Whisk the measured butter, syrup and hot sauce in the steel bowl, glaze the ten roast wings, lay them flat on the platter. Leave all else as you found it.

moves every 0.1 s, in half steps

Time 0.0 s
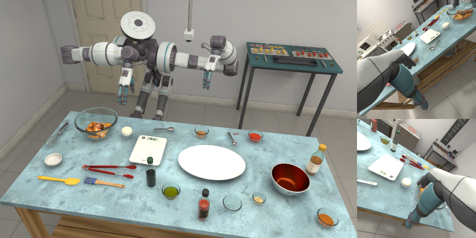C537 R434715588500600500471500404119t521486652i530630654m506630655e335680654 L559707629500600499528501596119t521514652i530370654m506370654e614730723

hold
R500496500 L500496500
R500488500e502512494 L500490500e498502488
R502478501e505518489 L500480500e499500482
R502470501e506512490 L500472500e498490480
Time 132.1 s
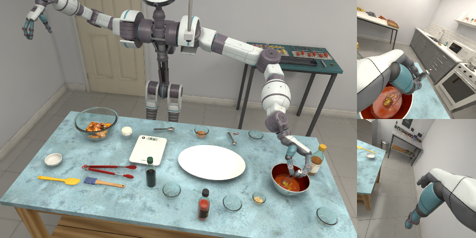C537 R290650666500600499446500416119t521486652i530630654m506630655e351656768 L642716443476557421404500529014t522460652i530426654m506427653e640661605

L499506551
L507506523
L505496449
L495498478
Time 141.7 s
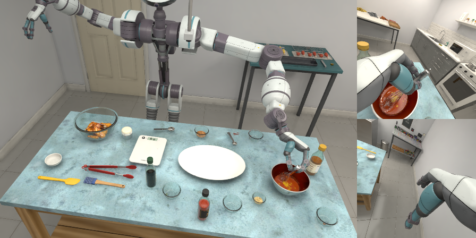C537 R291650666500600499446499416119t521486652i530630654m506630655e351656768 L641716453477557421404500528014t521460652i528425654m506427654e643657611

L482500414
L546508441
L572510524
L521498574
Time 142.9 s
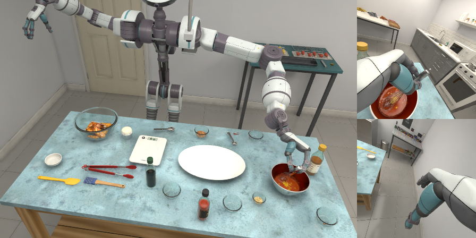C537 R291650666500600499446499416119t521486652i530630654m506630655e351656768 L642716452477557421404500528013t522460652i528425654m506427654e643658611

L480502444e478532459
L506510439
hold
Lt503467486i501522491
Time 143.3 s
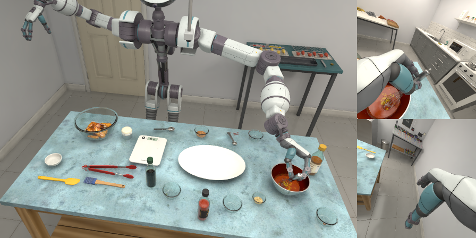C537 R289650662500600500446500416119t521486652i530630654m506630655e351656768 L642718442477558422404500528013t522460652i528425655m506427654e639662605

hold
hold
hold
Lt501473490i500518493m501511495
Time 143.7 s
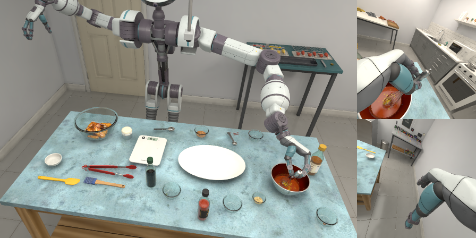C537 R289651664500600500446500416119t521486652i530630654m506630655e351656768 L641716444477558422404500528013t522460652i529425654m506427654e640662605

L499506492t501474490m500510495
L501504494t502468487i499521491m500512494
Lt503467487i499522491m500513494
L498498502
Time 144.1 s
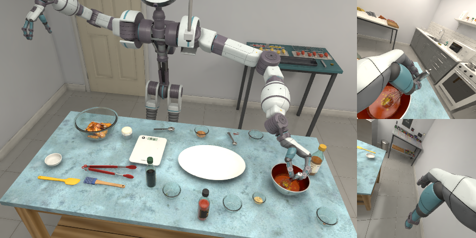C537 R290650664500600500446500416119t521486652i530630654m506630655e351656768 L642717443477558422404500528013t521460652i529425654m506427654e639663604

hold
hold
hold
hold
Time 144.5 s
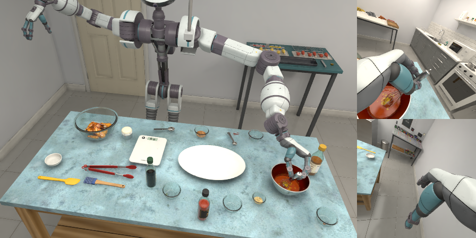C537 R289650664500600500446500416119t521486652i530630654m506630655e351656768 L641717443477558422404500528014t521460652i529426654m506427654e639663604

hold
hold
hold
hold
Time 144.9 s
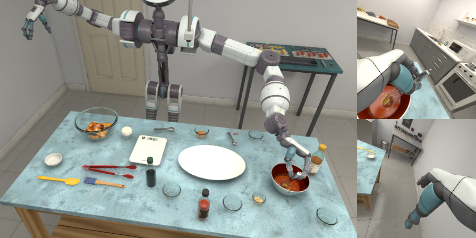C537 R289650664500600500446500416119t521486652i530630654m506630655e351656768 L641717443477558422404500528014t521460652i529426654m506427654e639663604

hold
hold
hold
hold
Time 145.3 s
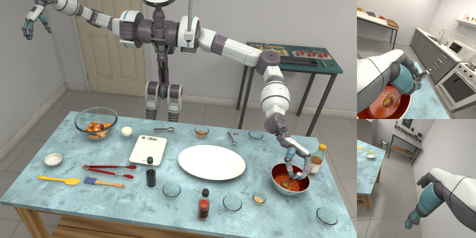C537 R290650664500600500446500416119t521486652i530630654m506630655e351656768 L641717443477558422404500528014t521460652i529426654m506427654e639663604

hold
hold
hold
hold
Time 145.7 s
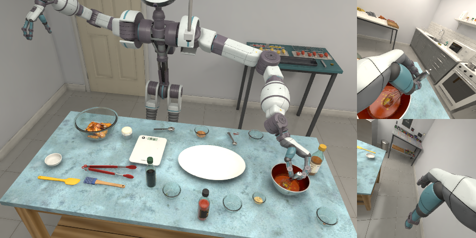C537 R289650664500600500446500416119t521486652i530630654m506630655e351656768 L641717443477558422404500528014t521460652i529426654m506427654e639663604

hold
hold
hold
hold
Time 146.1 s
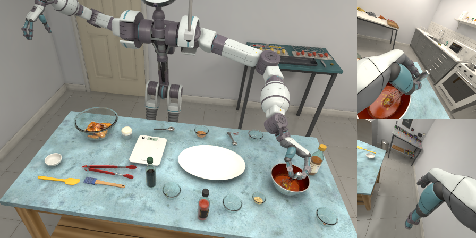C537 R290650664500600500446500416119t521486652i530630654m506630655e351656768 L641717443477558422404500528014t521460652i529426654m506427654e639663604

hold
hold
hold
hold
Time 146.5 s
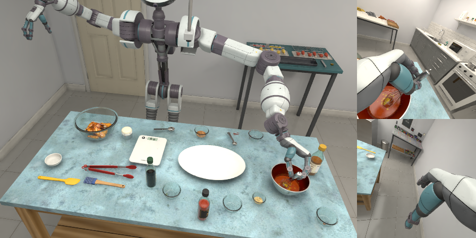C537 R290650664500600500446500416119t521486652i530630654m506630655e351656768 L641717443477558422404500528014t521460652i529426654m506427654e639663604

hold
hold
hold
hold
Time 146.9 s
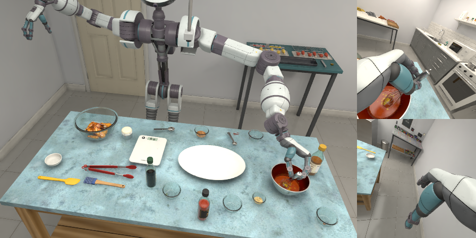C537 R290650664500600500446500416119t521486652i530630654m506630655e351656768 L641717443477558422404500528014t521460652i529426654m506427654e639663604

hold
hold
hold
hold
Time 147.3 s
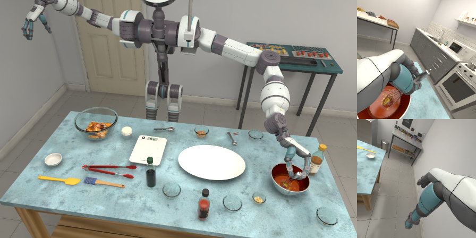C537 R290650664500600500446500416119t521486652i530630654m506630655e351656768 L641717443477558422404500528014t521460652i529426654m506427654e639663604

hold
hold
hold
hold
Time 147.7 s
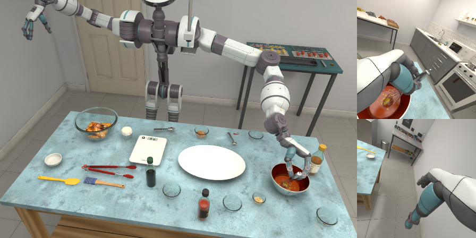C537 R290650664500600500446500416119t521486652i530630654m506630655e351656768 L641717443477558422404500528014t521460652i529426654m506427654e639663604

hold
hold
hold
hold
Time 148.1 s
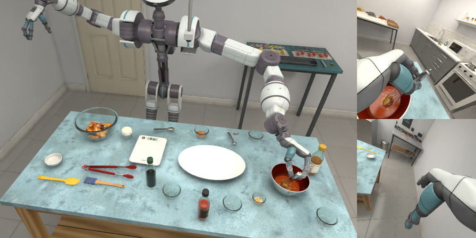C537 R290650664500600500446500416119t521486652i530630654m506630655e351656768 L641717443477558422404500528014t521460652i529426654m506427654e639663604

hold
hold
hold
hold
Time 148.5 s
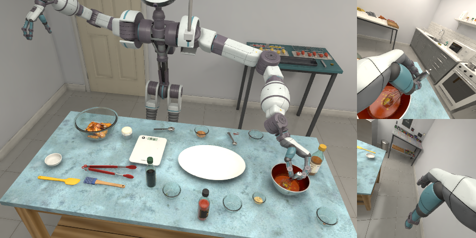C537 R290650664500600500446500416119t521486652i530630654m506630655e351656768 L641717443477558422404500528014t521460652i529426654m506427654e639663604

hold
hold
hold
hold
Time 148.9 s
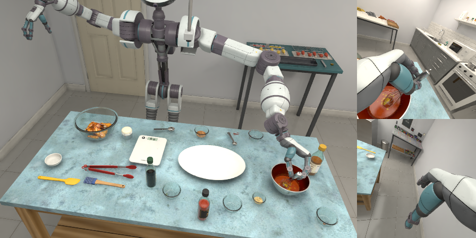C537 R290650664500600500446500416119t521486652i530630654m506630655e351656768 L641717443477558422404500528014t521460652i529426654m506427654e639663604

hold
hold
hold
hold
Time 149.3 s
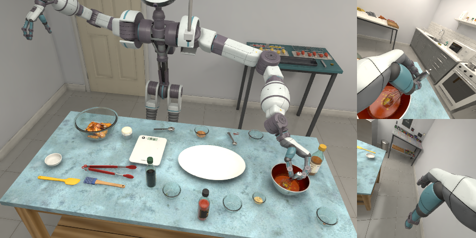C537 R290650664500600500446500416119t521486652i530630654m506630655e351656768 L641717443477558422404500528014t521460652i529426654m506427654e639663604

hold
hold
hold
hold
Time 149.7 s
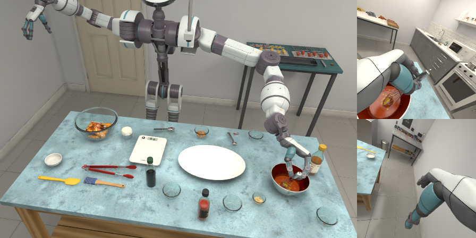C537 R290650664500600500446500416119t521486652i530630654m506630655e351656768 L641717443477558422404500528014t521460652i529426654m506427654e639663604

hold
hold
hold
hold
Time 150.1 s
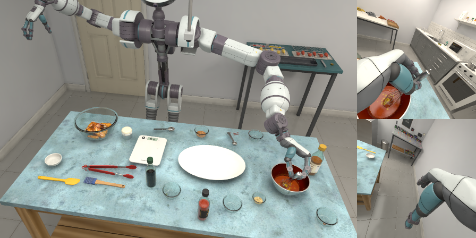C537 R290650664500600500446500416119t521486652i530630654m506630655e351656768 L641717443477558422404500528014t521460652i529426654m506427654e639663604

hold
hold
hold
hold
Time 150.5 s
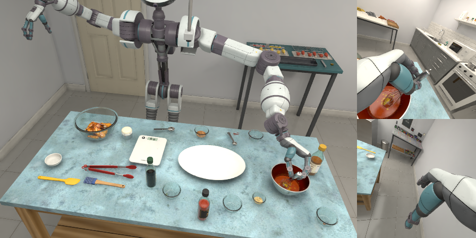C537 R290650664500600500446500416119t521486652i530630654m506630655e351656768 L641717443477558422404500528014t521460652i529426654m506427654e639663604

hold
hold
hold
hold
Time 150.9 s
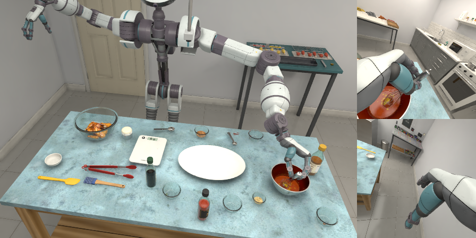C537 R290650664500600500446500416119t521486652i530630654m506630655e351656768 L641717443477558422404500528014t521460652i529426654m506427654e639663604

hold
hold
hold
hold
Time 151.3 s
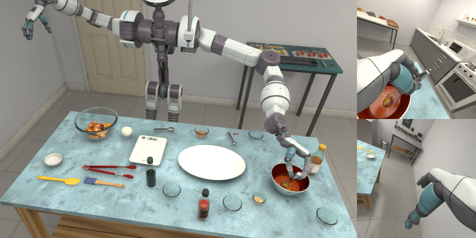C537 R290650664500600500446500416119t521486652i530630654m506630655e351656768 L641717443477558422404500528014t521460652i529426654m506427654e639663604

hold
hold
hold
L488500530
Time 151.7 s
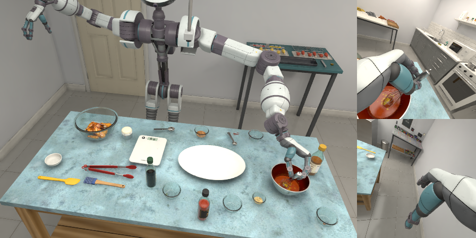C537 R290650664500600500446500416119t521486652i530630654m506630655e351656768 L641717443477558422404500528014t521460652i529426654m506426654e639663604

L487500554
L530498540
L569498500
L532502451
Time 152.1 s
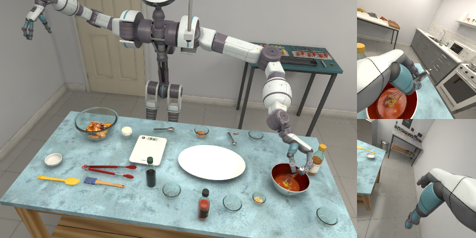C537 R289650665500600500446500416119t521486652i530630654m506630655e351656768 L648716448477557421404500528014t521460652i529426654m506426654e642659609

L458506433
L426504490
L455496565
L532492568
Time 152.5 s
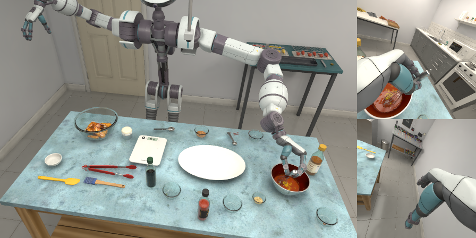C537 R289651662500600500446500416119t521486652i530630654m506630655e351656768 L638717449478558422404501528014t521460652i529426654m506427654e641661608

L581496513
L543502448e478532461
L465508424e468544444
L427506484e494506489
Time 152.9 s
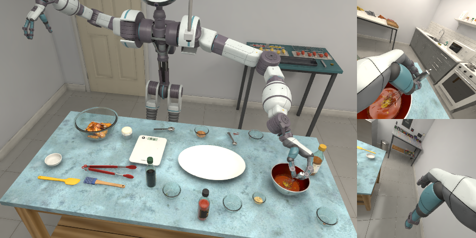C537 R290650664500600500446500416119t521486652i530630654m506630655e351656769 L642717441476558422404499529014t521460652i529426654m506426654e639663604

L453502565
L530490570
L581490517
L543502450
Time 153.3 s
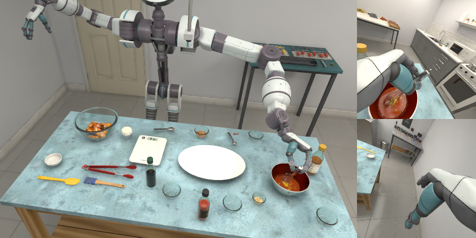C537 R289650666500600499446500416119t521486652i530630654m506630655e351656768 L648715449477557421404500528014t521460652i529426654m506426654e642659609

L465510424
L427510482t505467487m500514493
L452496563
L530488572
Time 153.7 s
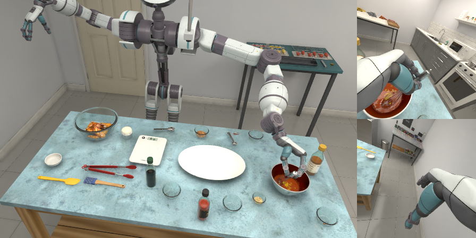C537 R289651662500600500446501416119t521486652i530630654m506630655e351656768 L638718448478558422404500528013t522460652i529426654m505427654e641661608

L581490519
L543500450e479530463
L463510422e468544444
L427508482e494506489
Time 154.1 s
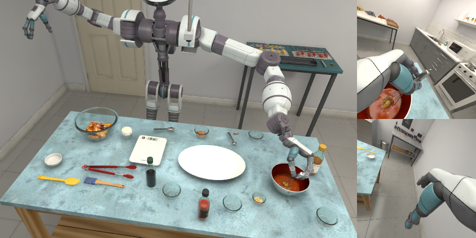C537 R290650664500600500446500416119t521486652i530630654m506630655e351656769 L642717441476558422404499529013t522460652i529425654m505427653e639663604

L452504563
L530486572
L581488519
L544500452
